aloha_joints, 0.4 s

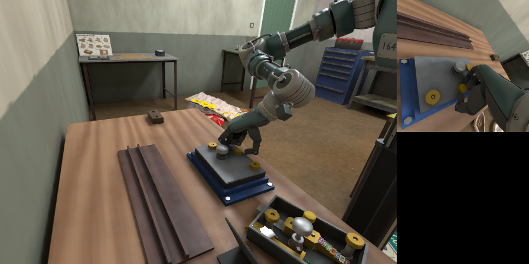R joints 59 29 -93 115 24 -102 114, 454 -34 41, 0 0 -100, 88 -48 0, 18, tips 16 24 106, 17 71 108, 6 43 73, -10 40 64, -22 40 58. Torso joints 813. Base. Camera 667 450 361, -17 -88 -45, -98 17 4
[1.022, 0.508, -1.615, 1.999, 0.417, -1.773, 1.981, 0.19, 0.016, 0.024, 0.106, 0.017, 0.071, 0.108, 0.006, 0.043, 0.073, -0.010, 0.040, 0.064, -0.022, 0.040, 0.058, 0.813, 0.000, 0.000, 0.000]

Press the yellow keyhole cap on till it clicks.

[1.032, 0.510, -1.603, 2.012, 0.430, -1.788, 1.975, 0.19, 0.016, 0.023, 0.106, 0.017, 0.071, 0.107, 0.006, 0.043, 0.074, -0.010, 0.040, 0.066, -0.021, 0.039, 0.059, 0.813, 0.000, 0.000, 0.000]
